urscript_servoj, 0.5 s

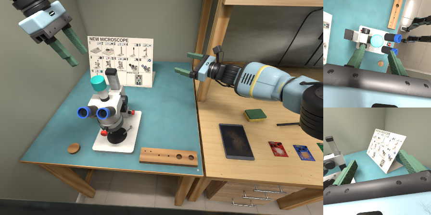R joints 99 18 -114 44 -141 -38 -132, 737 -64 300, 53 85 -7, 84 -51 18, 102. L joints 118 49 -82 82 112 -94 -53, 529 268 433, 4 -35 -94, -100 1 -5, 56. Torso joints 485. Base. Head 3 47. Camera 135 4 648, 68 3 -73, 5 -100 0
servoj([1.7328, 0.3190, -1.9963, 0.7678, -2.4564, -0.6592, -2.3070]) # right
rq_move(18) # right
servoj([2.0604, 0.8496, -1.4278, 1.4306, 1.9463, -1.6477, -0.9256]) # left
rq_move(126) # left
set_torso([0.485])
set_base([0.000, 0.000, 0.0000])
set_head([0.0510, 0.8203])

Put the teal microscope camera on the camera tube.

servoj([1.7323, 0.3183, -1.9968, 0.7666, -2.4565, -0.6596, -2.3064]) # right
servoj([2.1087, 0.8241, -1.3977, 1.3594, 1.9614, -1.7291, -0.9377]) # left
set_base([0.000, 0.000, -0.0004])
